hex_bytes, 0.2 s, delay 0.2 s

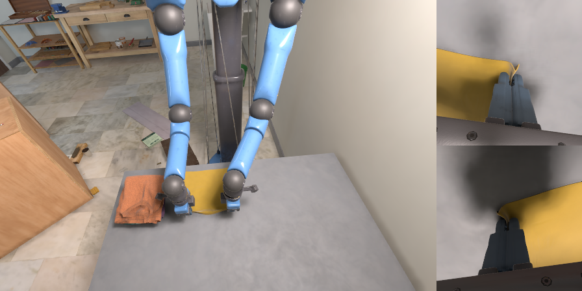R -180 829 383, 6 100 4, -5 -3 100, 3. L 5 829 394, -5 100 3, 5 3 -100, 4. Base. Camera 1643, -5 73 68, 100 6 0

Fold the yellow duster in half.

8008188008098067FFF238037E98007F58007FDFFF800800800
